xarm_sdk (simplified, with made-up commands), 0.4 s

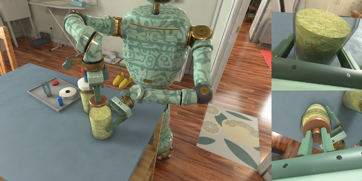R 600 -83 200, 1 0 -100, -82 -57 0, 21. L 600 -79 66, 85 -48 -23, -49 -87 0, 93. Base. Camera 1023 205 594, -77 -25 -59, -33 94 3
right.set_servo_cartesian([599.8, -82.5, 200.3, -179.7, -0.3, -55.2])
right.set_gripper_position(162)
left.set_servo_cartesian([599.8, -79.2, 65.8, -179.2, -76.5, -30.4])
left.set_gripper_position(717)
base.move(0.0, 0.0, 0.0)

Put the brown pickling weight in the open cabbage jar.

right.set_servo_cartesian([601.7, -82.5, 160.3, -179.7, -0.3, -55.2])
right.set_gripper_position(116)
left.set_servo_cartesian([599.0, -79.2, 68.0, -179.1, -77.0, -30.5])
left.set_gripper_position(665)
base.move(-0.1, -0.1, 0.0)
